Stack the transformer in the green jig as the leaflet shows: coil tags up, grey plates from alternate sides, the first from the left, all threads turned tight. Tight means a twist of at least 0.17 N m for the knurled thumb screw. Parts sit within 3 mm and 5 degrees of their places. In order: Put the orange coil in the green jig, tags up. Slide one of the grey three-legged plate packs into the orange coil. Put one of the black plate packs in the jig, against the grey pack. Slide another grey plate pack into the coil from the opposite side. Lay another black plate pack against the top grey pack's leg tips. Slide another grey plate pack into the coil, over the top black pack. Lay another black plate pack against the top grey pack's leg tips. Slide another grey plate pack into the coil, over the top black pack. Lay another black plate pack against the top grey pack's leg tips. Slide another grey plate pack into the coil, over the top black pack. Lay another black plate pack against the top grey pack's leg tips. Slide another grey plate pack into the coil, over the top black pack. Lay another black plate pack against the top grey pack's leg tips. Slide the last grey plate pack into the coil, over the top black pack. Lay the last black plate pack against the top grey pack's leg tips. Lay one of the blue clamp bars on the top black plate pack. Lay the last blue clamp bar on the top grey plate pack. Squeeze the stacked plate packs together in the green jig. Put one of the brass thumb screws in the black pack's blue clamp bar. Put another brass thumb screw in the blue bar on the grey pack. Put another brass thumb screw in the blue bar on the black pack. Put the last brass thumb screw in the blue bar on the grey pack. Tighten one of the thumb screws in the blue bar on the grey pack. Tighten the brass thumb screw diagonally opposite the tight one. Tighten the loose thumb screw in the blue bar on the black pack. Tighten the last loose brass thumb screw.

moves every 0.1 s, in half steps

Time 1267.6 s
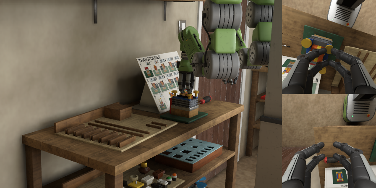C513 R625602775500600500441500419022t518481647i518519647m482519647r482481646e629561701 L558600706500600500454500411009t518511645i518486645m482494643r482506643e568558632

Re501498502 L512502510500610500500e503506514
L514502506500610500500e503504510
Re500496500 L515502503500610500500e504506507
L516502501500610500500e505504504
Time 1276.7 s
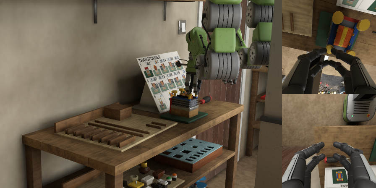C513 R625602775500600500441500419022t518481647i518519647m482519647r482481646e629560701 L566601702499600500541500591009t519512645i518487646m482494644r482506644e571561628

L495500491502564499500
Lt500493497i500515494m500508496r500492496
L502500499499504498500t500492497m500509496r500491496
Li500516494
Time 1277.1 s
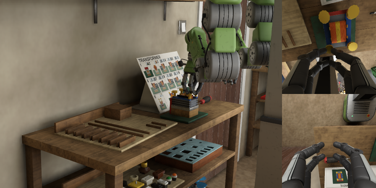C513 R625602775500600500441500419022t518481647i518519647m482519647r482481646e629560701 L565601701500600500573500569009t518512645i518487646m482494644r482506644e570563628

hold
hold
L501494497t500496498i500511495m500504498r500496498
L501488497502492499500t500503500i500501499m500494501r500506501
L501488497502452499500t500507501i500494500m500487503r500513503
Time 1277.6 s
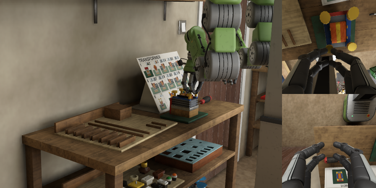C513 R625602775500600500441500419022t518481647i518519647m482519647r482481646e629560701 L565599701500600501567499574008t518512645i518489645m482491644r482509644e570562628

L500492496500410500500i500491501
L500498496501392502500t500505501m500491502
L500498496501388502500m500496500
L501500497500390500500r500502500e501484497
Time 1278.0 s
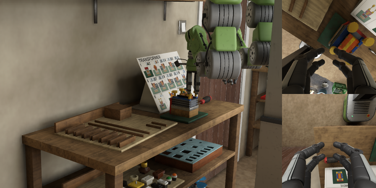C513 R625602775500600500441500419022t518481647i518519647m482519647r482481646e629560701 L565599700499600501492499600023t518519647i518480646m482481647r482519647e570557626

L499500498500390500500e499494503
L499500498500390500500e499498503
L501498497500390500500e501498502
L500498496500388500500e499500503
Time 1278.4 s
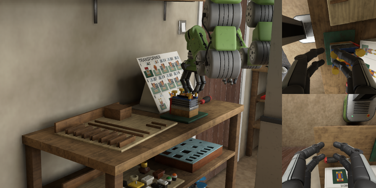C513 R625602775500600500441500419022t518481647i518519647m482519647r482481646e629560701 L564599701499600500420500560023t518519647i518480646m482480646r482520647e570556626

L500498496500388500500e500500500
L498498496501390502500e500498500
L498500496500390500500e499498503
L501500497500390500500e499502503
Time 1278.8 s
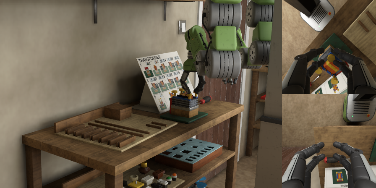C513 R625602775500600500441500419022t518481647i518519647m482519647r482481646e629560701 L564599700500600499402499479023t518519647i518480646m482480646r482520647e570556626

L499498498500390500500e499500503
L499498498500390500500e498500501
L500498496500390500500e500500500
L500498496501390502500e499500498
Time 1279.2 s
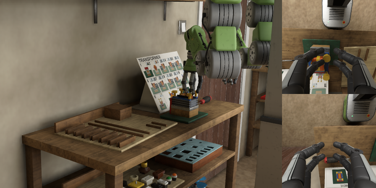C513 R625602775500600500441500419022t518481647i518519647m482519647r482481646e629560701 L564599700500600499450499413023t518519647i518480646m482480646r482520647e570556626

L499498498501388502500e500500500
L499500498502388499500e498502501
L500500496502390499500e499502498
L500498496500390500500e499500498
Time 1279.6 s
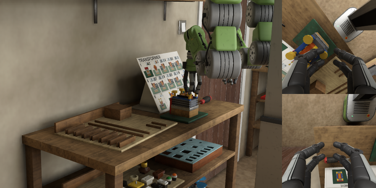C513 R625602775500600500441500419022t518481647i518519647m482519647r482481646e629560701 L564599700500600499532499405023t518519647i518480646m482480646r482520647e570556626

L500498496500390500500e500498500
L498500496500388500500e500502500
L498500496501388502500e500502500
L500498496501390502500e500502500
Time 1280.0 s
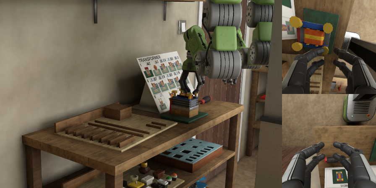C513 R625602775500600500441500419022t518481647i518519647m482519647r482481646e629560701 L563599700500600500593500462023t518519647i518480646m482480646r482520647e570556626

L501498497500390500500e499500498
L501500497500388500500
L501500497501398502500e501492497
L500506496501436502500
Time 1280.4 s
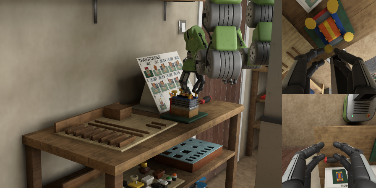C513 R625602775500600500441500419022t518481647i518519647m482519647r482481646e629560701 L564599700500600500593500538023t518519647i518480646m482480646r482520647e570555625

L501512497
L501508497
hold
L501500497502500499500
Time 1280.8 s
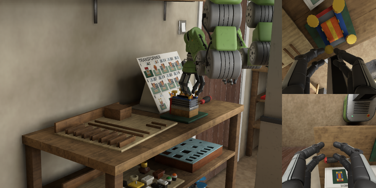C513 R625602775500600500441500419022t518481647i518519647m482519647r482481646e629560701 L564601700500600500591500541023t518519647i518480646m482480646r482520647e570556625

hold
hold
Lt500497500i500502500m500502500r500497500
Lt500495500i500505500m500505500r500495500
Lt500495500r500495500
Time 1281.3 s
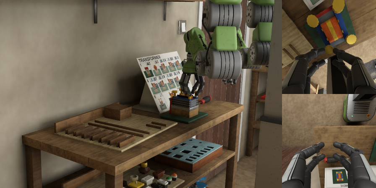C513 R625602775500600500441500419022t518481647i518519647m482519647r482481646e629560701 L564601700500600501591500542019t518517647i518482647m482483646r482517647e570556625

Lt500500499i500501500m500505500r500495500
Lt500497499i500503499m500502499r500498499
Lt500493497i500509497m500507497r500493497
L498498496500508500500
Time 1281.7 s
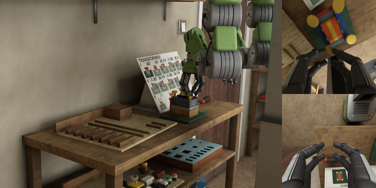C513 R625602775500600500441500419022t518481647i518519647m482519647r482481646e629560701 L563601700500600501591500541012t518513645i518485646m482489645r482511645e570556625

L493500495500548500500t500494498r500495498
L487500496500590500500t500496499i500507498m500503499r500496499
L484500499500608500500t500495499i500509497m500504499r500496499
L485500501500612500500t500494498i500510496m500504498r500496498
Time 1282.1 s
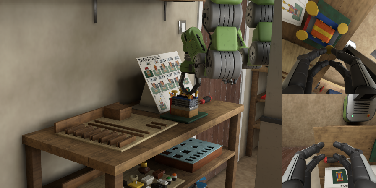C513 R625602775500600500441500419022t518481647i518519647m482519647r482481646e629560701 L561601700500600501597500476009t518511646i518486646m482493643r482506644e569558625

L487502505500612500500t500493497i500511496m500505498r500495498
L486502507500612500500t500493497i500512495m500506498r500494498e496502513
L489502510498612501500t500491496i500514494m500507497r500493497e496492513
L493502513498610501500e497494515
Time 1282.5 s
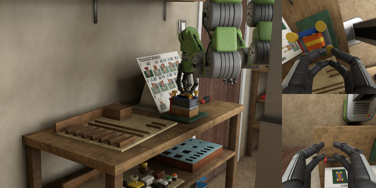C513 R625602775500600500441500419022t518481647i518519647m482519647r482481646e629560701 L558601702500600499546499411009t518512646i518487646m482494643r482506643e568559628

L496502513500612500500e497500517
L498502514500612500500e498502514
L503500514500612500500e501498515
L505500513501612502500e499500512
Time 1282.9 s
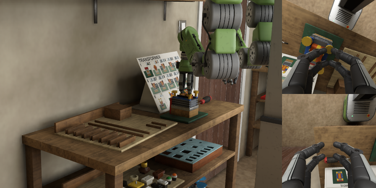C513 R625602775500600500441500419022t518481647i518519647m482519647r482481646e629560701 L558601705501600499473499404009t519512646i518487646m482494643r482506643e567558632

L508500512503610501500e503502510
Re500498500 L512500510502610499500e504506512
L513500507500612500500e505506509
Re500498500 L515500503500612500500e505504506
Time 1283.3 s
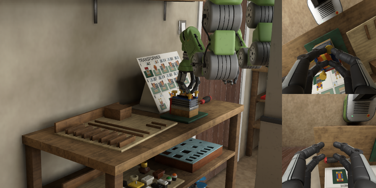C513 R625602775500600500441500419022t518481647i518519647m482519647r482481646e629560701 L560601708500600499406500466009t519511646i518487646m482494643r482506643e568559635

L516500501500612500500e504500500
L517500498502610499500e505502497
L515500494502610499500e505504493
L515500490502612499500e504502491
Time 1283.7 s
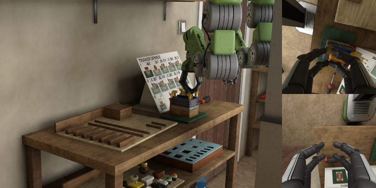C513 R625602775500600500441500419022t518481647i518519647m482519647r482481646e629560701 L564601708500600500413500549009t519511645i518486646m482494643r482506643e569559634

L514500488500612500500e505504488
Re499506503 L511500486500612500500e504500487
L508500485502612499500e503500483
L504500482502610499500e503502483
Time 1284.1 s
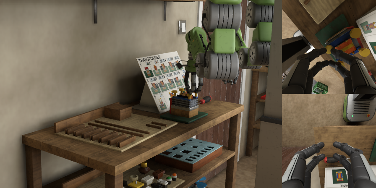C513 R625602775500600500441500419022t518481647i518519647m482519647r482481646e629561701 L566601705500600500479500598009t519511645i518486646m482494643r482506643e570559631

L502500481500610500500e499506485
Re500498500 L498500483500612500500e499516489
L495500482500612500500
L492500484500604500500
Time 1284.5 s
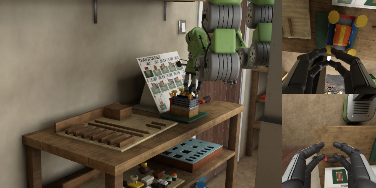C513 R625602775500600500441500419022t518481647i518519647m482519647r482481646e629560701 L565601701499600500559500581009t519511645i518486646m482494643r482506643e570562628

L495500491499564498500
L498500496499522498500
L501500497
hold
Li500514494
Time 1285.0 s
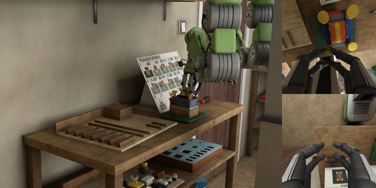C513 R625602775500600500441500419022t518481647i518519647m482519647r482481646e629560701 L565601701500600500573500568009t519511645i518486646m482494643r482506643e570563628

L501492497t500496498i500510496m500502499r500498499
L499486498500492500500t500503500i500501499m500494502r500507502
L498486496503454501500t500508501i500495501m500488503r500513503
L499494494501412502500i500491502m500488503r500512503
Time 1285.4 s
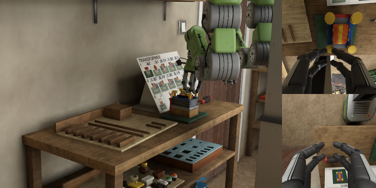C513 R625602775500600500441500419022t518481647i518519647m482519647r482481646e629560701 L564599701500600501555500584015t519516646i518485646m482486645r482514646e570561628

L497500495500394500500
L498500496502392499500
L498500496500390500500
L496498497500390500500r500501500
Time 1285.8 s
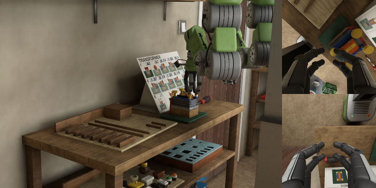C513 R625602775500600500441500419022t518481647i518519647m482519647r482481646e629560701 L564599700500600500474500597023t519519647i518481646m482481647r482519647e570556626

L498498496500392500500
L498498496500392500500
L498498496500392500500
L498500496500392500500
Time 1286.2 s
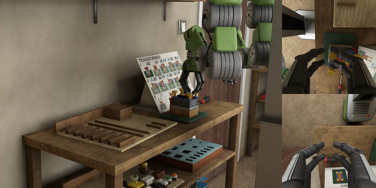C513 R625602775500600500441500419022t518481647i518519647m482519647r482481646e629560701 L563599700500600500411500546023t519519647i518481646m482481647r482519647e570552625

L498500496501392502500
L498498496500392500500
L498498496500390500500
L497498495500390500500
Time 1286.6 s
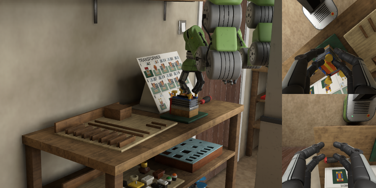C513 R625602775500600500441500419022t518481647i518519647m482519647r482481646e629560701 L563599700499600500406499465023t519519647i518481646m482481647r482519647e570552625

L497500495502392499500
L498500496500392500500
L498498496500392500500
L498498496500392500500
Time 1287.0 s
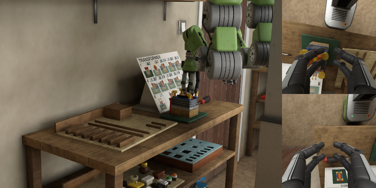C513 R625602775500600500441500419022t518481647i518519647m482519647r482481646e629560701 L562599700500600500463500407023t519519647i518481646m482481647r482519647e570552625

L498500496500390500500
L498498496500390500500
L498498496502392499500
L498498496503392501500
